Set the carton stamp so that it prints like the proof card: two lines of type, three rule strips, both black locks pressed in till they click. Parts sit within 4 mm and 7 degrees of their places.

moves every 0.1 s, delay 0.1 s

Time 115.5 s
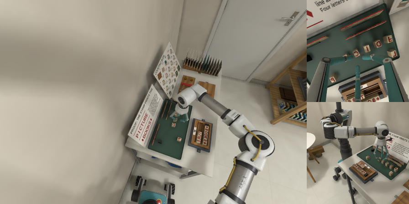C557 R543720356502600505595497531033t500477699i520511699m480511699e603639285

R494510503
hold
hold
hold
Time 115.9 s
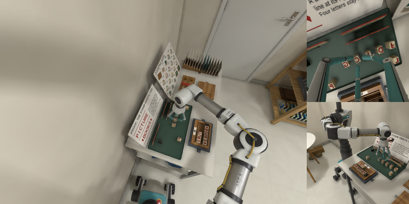C557 R541723358501600506595497532033t500477699i520511699m480511699e600641288

hold
R499504499500503500500
R499509500500505500500
R499512500500505500500
R499510500
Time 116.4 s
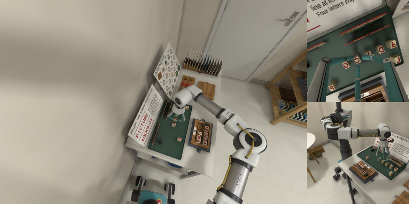C557 R541725358501600506596497529033t500477699i520511699m480511699e600641288

hold
hold
hold
R499499499
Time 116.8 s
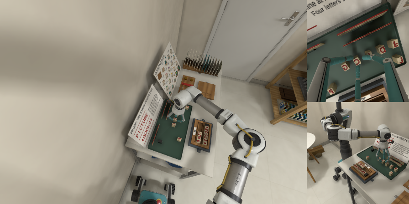C557 R541727358501600506596497527033t500477699i520511699m480511699e600643288

hold
Rt500502500i498499500m501499500
R499499499t500507500i493496500m506496500
Rt500511500i490494500m509495500
Rt500500499i499499499m502499499
Rt500500499i500500499m503496498
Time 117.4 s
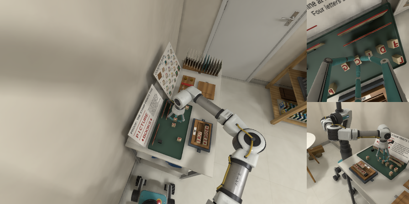C557 R541727358501600506596497527023t500481700i513507699m483512700e600643289

hold
R499497499t500507499i496498499m505494499
R499490499
R499480499
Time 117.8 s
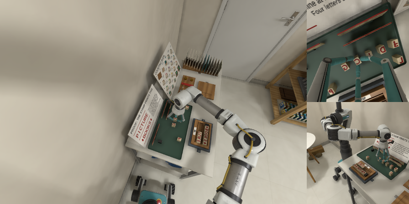C557 R541727358501600506596497527023t500480699i512507698m483511699e600643288

R501468498
R505461496
R517467490501501501500
R530478483501502502500e529492475
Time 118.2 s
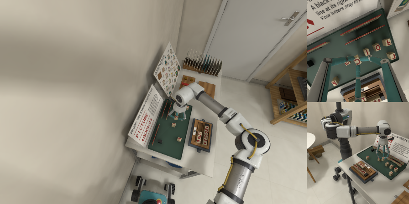C557 R542717357501600506596497527023t500481699i512507698m483511700e600639287

R543490476501503503500m506493498e539499467
R550495472501504503500e543501460
R552498471501504503500
R553498471501504503500
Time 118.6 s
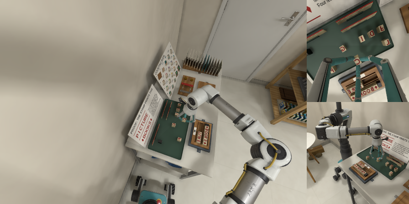C557 R557713349498600508597500523023t500480699i512507698m483511700e612637277

R553499470501503503500
R552499471501503503500
R546502474501503503500
R538506478
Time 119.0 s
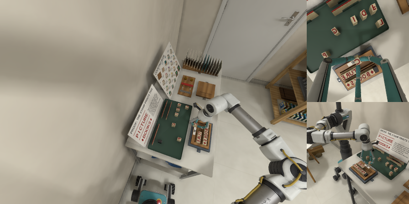C557 R575713340494599510598504519023t500480699i512507698m483511700e626640260

R524512486500502501500
R511516493
R502513497
hold
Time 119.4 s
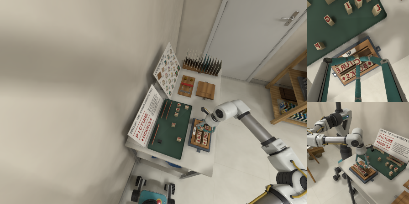C557 R583718336493599510598505517023t500480699i512507698m483511700e632644251

hold
hold
hold
R498500498498499500500
R497501497497498500500i499500501e498498504
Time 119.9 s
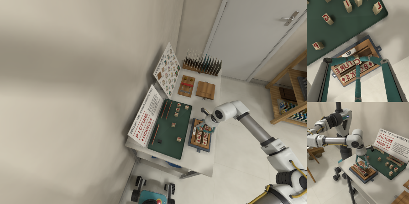C557 R583719336493599510598505517023t500480699i512507698m483511700e632644251

R497503497497498500500
R498503498
R499503498499499499500
R500502498499500498500
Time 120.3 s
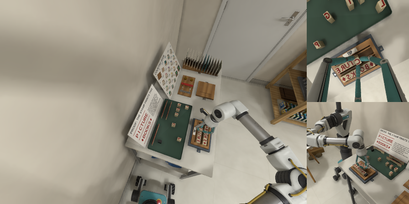C557 R583720335493600507598506519023t500480699i512508699m483511700e631644252

R498502499499500495500
R496502499498500493500
R494503498498500493500
R494504498498500494500
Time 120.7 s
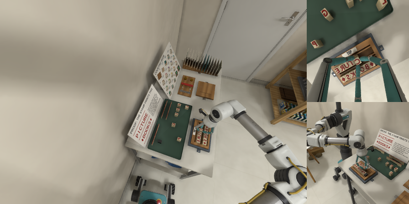C557 R583721334497600505598502519023t500480699i512508699m483511700e630643254

R496503498499500496500
hold
Rt500505499i499499499
hold
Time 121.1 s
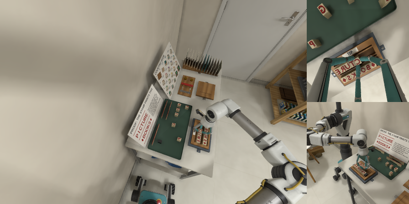C557 R582722334503600504598497519023t500481699i512508699m483511700e628642257

hold
Rt500502500m503496499
R499500499t500500499i500500501m500500501
Rt500499500i501501500m499501500
